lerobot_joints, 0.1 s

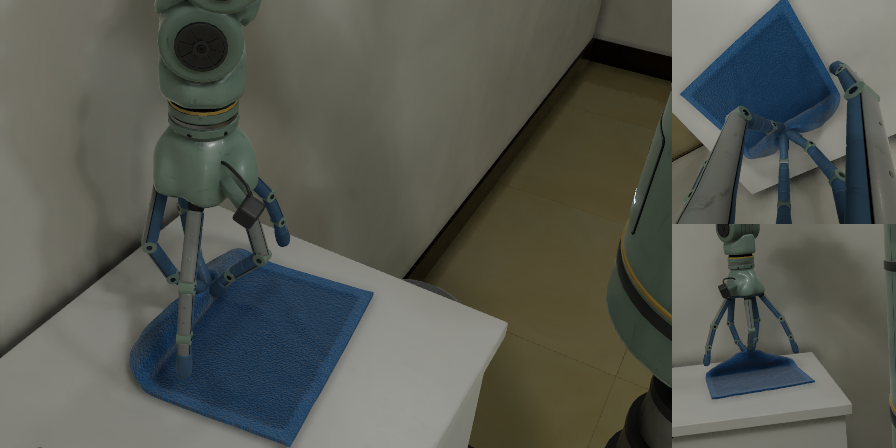R joints -22 23 -12 15 9 15 30, 485 323 854, 5 1 -100, 99 13 5, 1, tips 0 -7 186, 102 -33 189, 4 6 188, -4 6 188, -103 -33 189. Torso joints 237. Camera 90 770 1399, 38 -69 -62, -86 -51 3
{"j1.pos": -22.4, "j2.pos": 23.3, "j3.pos": -11.5, "j4.pos": 15.5, "j5.pos": 8.7, "j6.pos": 14.8, "j7.pos": 30.5, "grip.pos": 1, "thumb_x.pos": 0.0, "thumb_y.pos": -6.8, "thumb_z.pos": 186.3, "index_x.pos": 102.2, "index_y.pos": -33.2, "index_z.pos": 189.0, "middle_x.pos": 4.1, "middle_y.pos": 5.6, "middle_z.pos": 188.1, "ring_x.pos": -4.0, "ring_y.pos": 5.6, "ring_z.pos": 188.2, "little_x.pos": -102.8, "little_y.pos": -33.4, "little_z.pos": 189.1, "t1.pos": 237.4}

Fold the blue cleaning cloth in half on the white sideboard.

{"j1.pos": -26.7, "j2.pos": 20.9, "j3.pos": -12.4, "j4.pos": 20.1, "j5.pos": 13.7, "j6.pos": 10.0, "j7.pos": 30.3, "grip.pos": 13, "thumb_x.pos": 0.0, "thumb_y.pos": 18.1, "thumb_z.pos": 172.9, "index_x.pos": 102.2, "index_y.pos": -33.5, "index_z.pos": 188.9, "middle_x.pos": -10.9, "middle_y.pos": -15.4, "middle_z.pos": 175.1, "ring_x.pos": 10.9, "ring_y.pos": -15.4, "ring_z.pos": 175.1, "little_x.pos": -103.1, "little_y.pos": -33.1, "little_z.pos": 189.0, "t1.pos": 237.3}
